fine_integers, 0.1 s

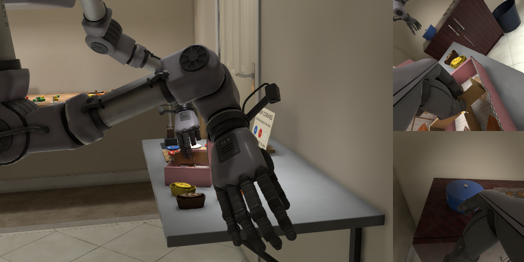R 479 -303 990, 50 -7 -86, -11 -99 2, 96, tips 15 -12 123, 26 105 124, 5 106 125, -16 106 122, -40 102 103. L 255 528 854, 20 -7 -98, -5 100 -8, 0, tips 14 -39 124, 21 -53 125, 5 -53 126, -12 -43 58, -28 -40 52. Base. Camera 421 -911 1247, -9 97 -21, 100 9 -3
47918,-30349,99047,29852,-1647,8059,9600,1501,-1206,12306,2592,10543,12443,500,10634,12532,-1610,10619,12174,-3973,10203,10318,25529,52751,85423,-912,29432,-1096,0,1425,-3929,12428,2093,-5299,12525,500,-5275,12581,-1171,-4260,5756,-2759,-3955,5229,0,0,0

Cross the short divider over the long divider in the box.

47938,-30357,99055,29854,-1645,8061,9600,1499,-1201,12307,2592,10539,12445,500,10631,12533,-1610,10615,12175,-3972,10200,10320,25603,52688,83523,-898,29440,-1063,0,1480,-4673,12205,2103,-4907,12397,500,-4866,12363,-1158,-4220,5754,-2719,-3887,5285,2,23,2
